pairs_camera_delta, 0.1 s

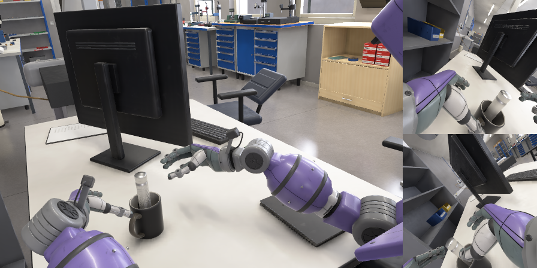R -79 87 792, -89 44 -13, -31 -35 89, 54, tips 15 13 124, 24 81 125, 6 82 125, -10 40 67. L -207 164 724, 55 25 79, 77 20 -60, 96, tips 15 12 123, 21 -106 124, 4 -106 125, -13 -107 122. Camera 545, -7 -92 -38

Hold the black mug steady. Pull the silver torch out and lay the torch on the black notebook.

R: position x=+0 y=+1 z=+0 rotation rx=-0.1 ry=+0.1 rz=+0.0 grip=+1 thumb thumb_x=+0 thumb_y=+0 thumb_z=+0 index index_x=+0 index_y=+0 index_z=+0 middle middle_x=+0 middle_y=+0 middle_z=+0 ring ring_x=+0 ring_y=+0 ring_z=+0 | L: position x=+0 y=+1 z=+1 rotation rx=+0.0 ry=+0.0 rz=-0.1 index index_x=+0 index_y=+0 index_z=+0 middle middle_x=+0 middle_y=+0 middle_z=+0
